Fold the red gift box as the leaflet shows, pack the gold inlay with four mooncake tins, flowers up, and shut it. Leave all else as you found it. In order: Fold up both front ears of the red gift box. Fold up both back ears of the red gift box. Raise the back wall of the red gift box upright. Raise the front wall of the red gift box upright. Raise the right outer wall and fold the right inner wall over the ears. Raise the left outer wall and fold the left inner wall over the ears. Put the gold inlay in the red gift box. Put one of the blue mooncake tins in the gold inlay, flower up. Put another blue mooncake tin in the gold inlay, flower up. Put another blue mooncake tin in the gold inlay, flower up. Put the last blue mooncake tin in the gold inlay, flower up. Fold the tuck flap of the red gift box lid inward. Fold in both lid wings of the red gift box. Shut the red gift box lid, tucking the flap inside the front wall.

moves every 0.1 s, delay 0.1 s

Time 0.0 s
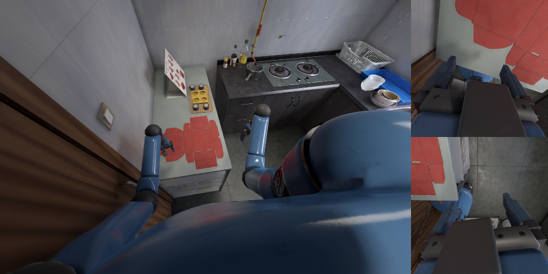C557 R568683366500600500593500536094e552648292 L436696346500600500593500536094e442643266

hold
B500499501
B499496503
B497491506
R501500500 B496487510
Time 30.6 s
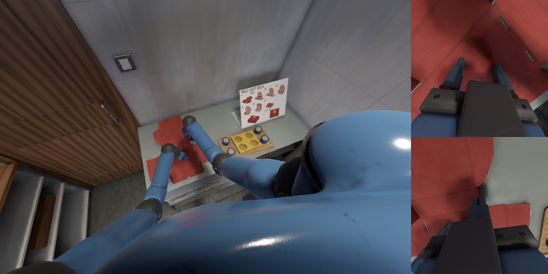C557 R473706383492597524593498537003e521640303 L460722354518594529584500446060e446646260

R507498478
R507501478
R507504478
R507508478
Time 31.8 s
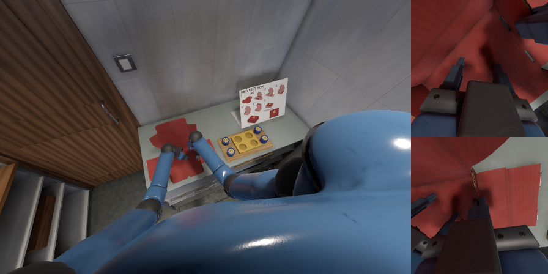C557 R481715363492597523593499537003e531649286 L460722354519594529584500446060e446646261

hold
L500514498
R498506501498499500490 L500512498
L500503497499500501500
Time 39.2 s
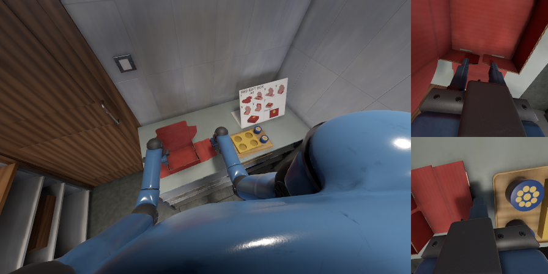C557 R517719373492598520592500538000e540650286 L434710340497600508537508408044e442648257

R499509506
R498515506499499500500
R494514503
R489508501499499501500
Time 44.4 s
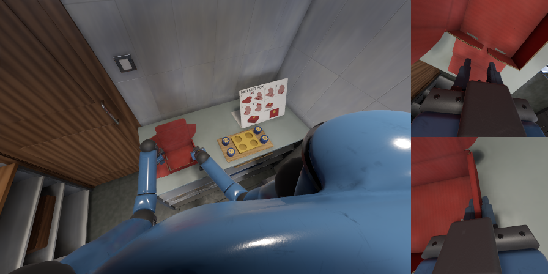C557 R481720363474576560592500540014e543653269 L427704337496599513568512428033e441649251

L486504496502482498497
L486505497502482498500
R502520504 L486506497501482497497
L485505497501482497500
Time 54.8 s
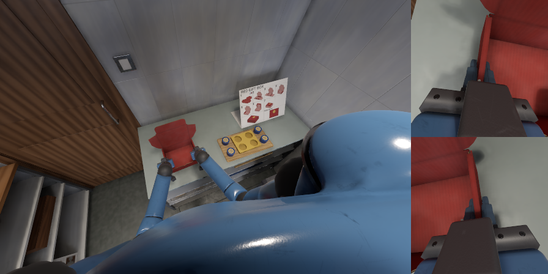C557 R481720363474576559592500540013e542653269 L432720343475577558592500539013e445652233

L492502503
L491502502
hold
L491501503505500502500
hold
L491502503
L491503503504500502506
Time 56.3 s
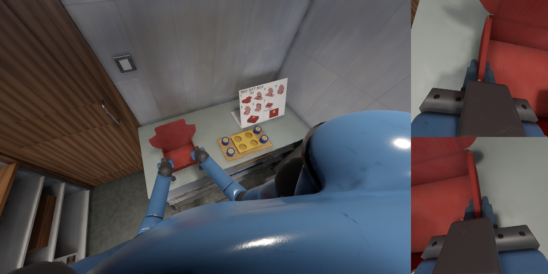C557 R480721364474577559592500540013e541653271 L431720344474576559592500540014e444653234

hold
hold
R501519506504501501516 L491519502503500502516
R498517508 L493518503
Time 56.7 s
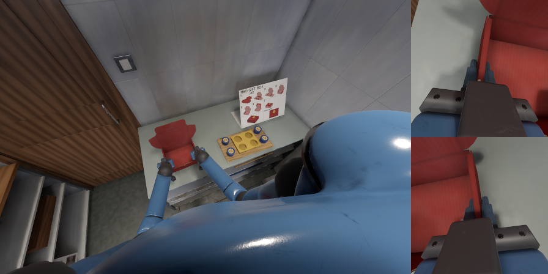C557 R480720364474577559592500540013e541653271 L431720344474577559592500540014e444653235

R497513508 L494514504
R496508508 L495509504
R496503507 L495503504
R496497507 L496497504
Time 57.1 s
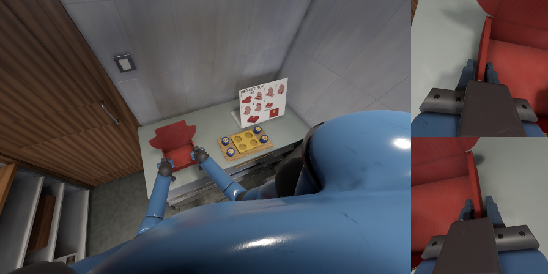C557 R480720363474576559591500540029e542653269 L432719343474577559592500540030e445652232

R498485505501501499500 L497486503501500501500
R500470501497501498500 L498472501497500499500
R506458499493500497500 L500458498494501498500
R515457499491498496540 L501453497493504497520
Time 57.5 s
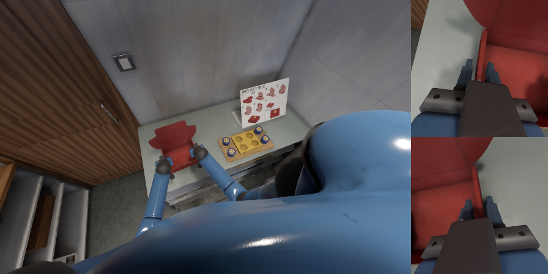C557 R481708362477580555592500540029e544652267 L432708342476580555592501539030e446652230

R531474504492494495540 L499461499496510499500
R546495509493491495540 L496472503499516501500
R553505511494490495540 L494478504500518502500
R554505511495490494540 L494480504501518502500
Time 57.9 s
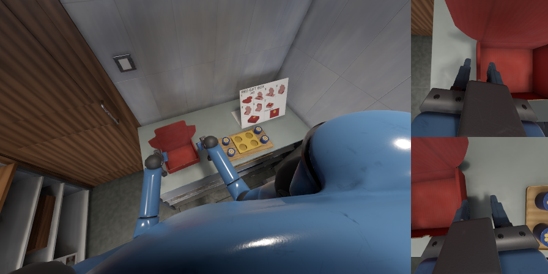C557 R499702366477587543586498550059e544653268 L430694342487582556598502520050e445652230

R554505510494490494529 L495481503501519502500
R555505509494490495500 L495480502501519502500
R555505509494490495500 L494480502501518502500
R554505510494490494500 L494481502501518502500
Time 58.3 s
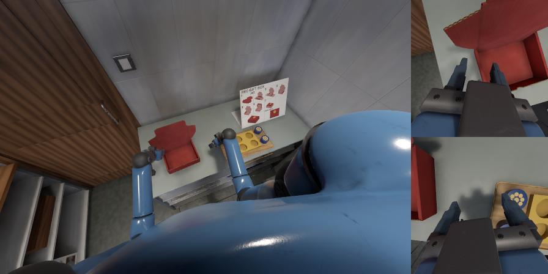C557 R523704370478592531577497564088e545652273 L428685344501581559599505491050e444652232

R554505511494490494500 L495480502501519503500
R555505510494490494500 L495480502501519503500
R555504510495490494500 L495481501501518502500
R555504510495491494500 L495480501501518502500
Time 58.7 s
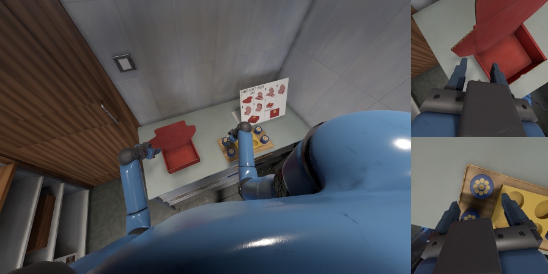C557 R547706374481596520566497575088e548650283 L426676344515580558593509464050e441652237

R555504510494491494500 L495480501501519502500
R554504509494490494500 L494481503501518502500
R545503508495492495500 L491483511500516502500
R534502506496494496500 L487485520500514502500
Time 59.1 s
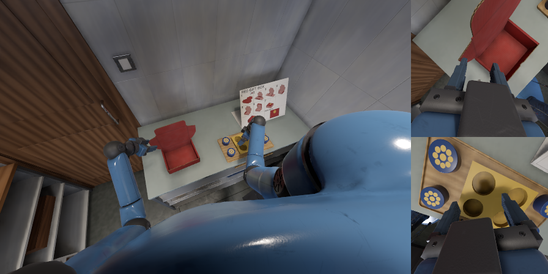C557 R569707379487599510554499584088e555646296 L423667346528580553579512440050e436649247

R518502503 L486492526500508501500
R505501501 L488498525
L493500515
hold
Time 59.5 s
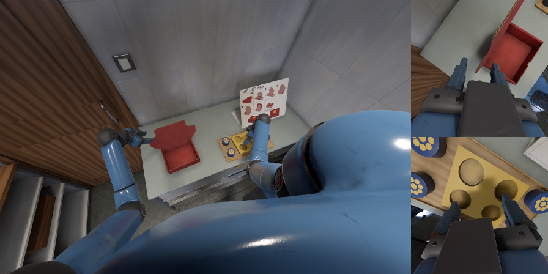C558 R574708379488599507552500585088e557645299 L418665356531580551574513434050e431645257

hold
hold
R500500500
hold
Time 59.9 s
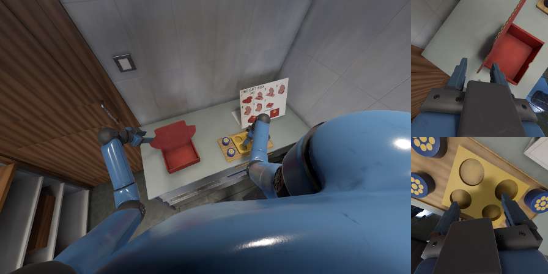C557 R574708380488599508552500585088e557645299 L418665356531580551575513435050e431645258

R500500499 L499500500
R501498498 L500499498
R501498497 L500498496
R501499497
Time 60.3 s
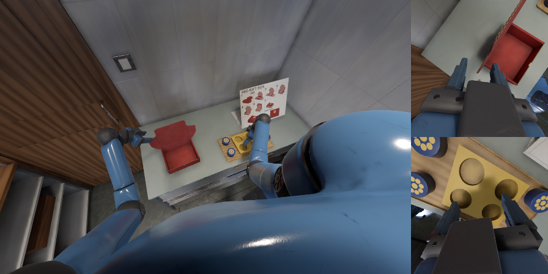C557 R574707379488599507552500585088e557645298 L418664355531580551575513435050e431645257

hold
hold
hold
R501508504500499500500
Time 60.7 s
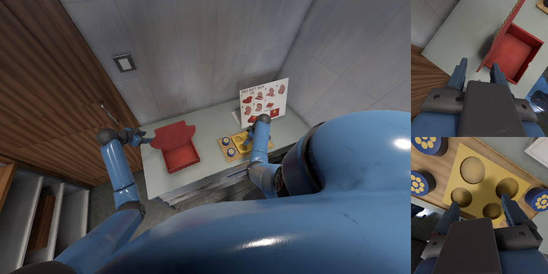C557 R574707378488599507552500585088e557645298 L418664355531580551575513435050e431645257

R502517507
R501523506
R501525504
R501522501500499500500
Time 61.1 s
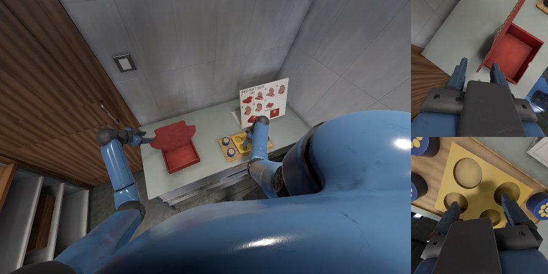C557 R575717381488599507551500586088e558643302 L418664355531580551575513435050e431645257

R500515500500499500476
R500507500
R500503500
hold
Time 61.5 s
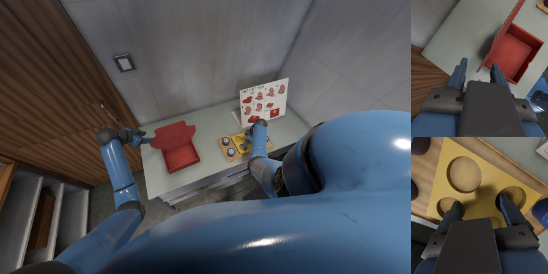C557 R575721381488599507551500586068e559642303 L418664355531580551575513435050e431645257

hold
hold
R500500500500500500496
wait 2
R500487500
R499473499
R497463499
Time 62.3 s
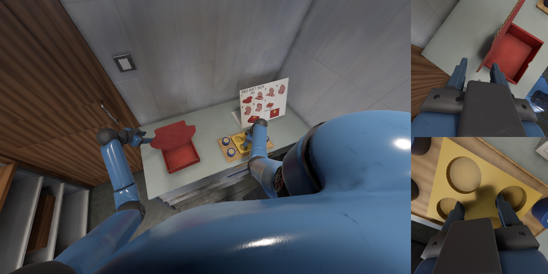C557 R575717381488599507551500586067e558643302 L418664355531580551575513435050e431645257

R492460497
R475470493
R458483489
R449493486
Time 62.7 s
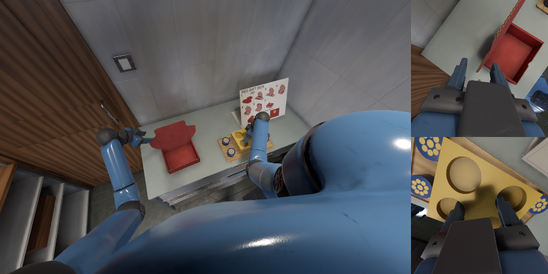C557 R567703379488599507551500586067e553646296 L418664355531580551575513435050e431645257

R447497485500499501500
R446499485
R447499485
R447498485
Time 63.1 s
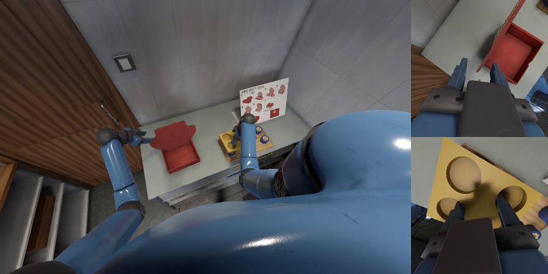C557 R544702372488599507550500587067e547649288 L418664355531580551575513435050e431645257

R447498485500499501500
R447499485
R447498486500499500500
R447498485
